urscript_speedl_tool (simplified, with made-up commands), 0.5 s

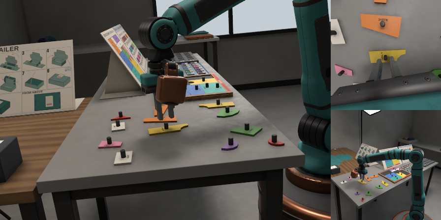R -25 283 873, 0 100 0, 95 0 32, 22. Camera 331, -3 30 96, 100 9 0

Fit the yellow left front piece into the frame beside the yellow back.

speedl(in_tool([-0.002, -0.003, 0.038, 0.00, 0.00, 0.00]), a=5)
rq_move(203)
